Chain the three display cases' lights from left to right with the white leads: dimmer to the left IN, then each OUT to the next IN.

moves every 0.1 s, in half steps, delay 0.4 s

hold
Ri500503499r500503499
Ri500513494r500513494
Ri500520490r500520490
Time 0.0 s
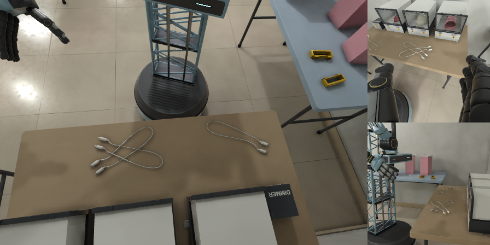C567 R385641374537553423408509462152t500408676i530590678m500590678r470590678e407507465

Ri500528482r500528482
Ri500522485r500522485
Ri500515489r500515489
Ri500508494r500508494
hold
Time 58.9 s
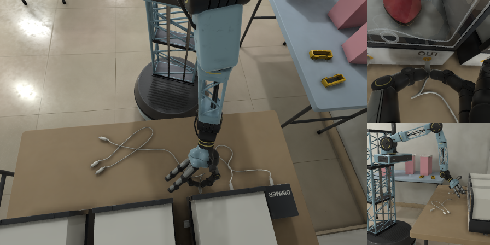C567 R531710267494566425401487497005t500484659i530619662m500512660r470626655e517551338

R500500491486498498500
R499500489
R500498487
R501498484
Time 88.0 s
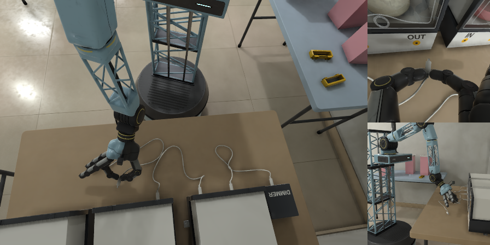C567 R454707271486567427401486506005t500483658i530626655m500511660r470627655e458547345

R499508489
hold
hold
hold
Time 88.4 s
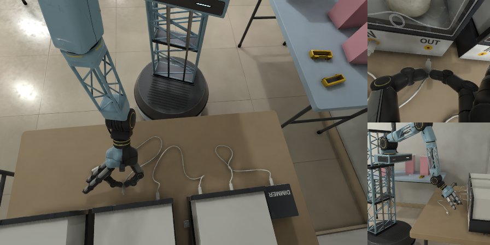C567 R456710266498567426401486490005t500483658i530626655m500511660r470627655e452551346

R500500491502498499500
R501498481502496499500
R501498477502496499500
R502498478500496500500
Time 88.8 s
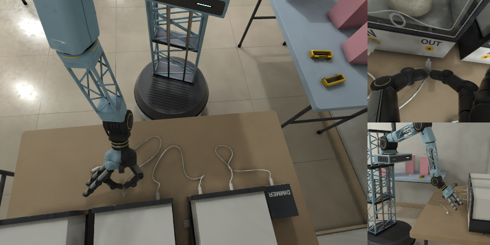C567 R455711265501567426402486487005t500483658i530626655m500511660r470627655e449553346

R501498481
R502498486500498500500
R502500490
R501500493
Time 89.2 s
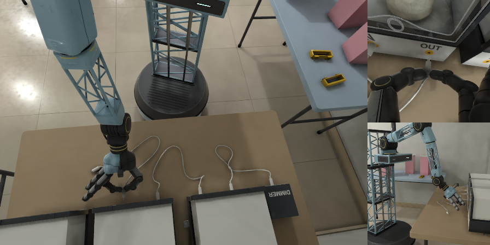C567 R456710261503568426402487484005t500483658i530626655m500511660r470627655e448553346

R501500493
R501500493
R501500493493500499500
R499500494486498498500
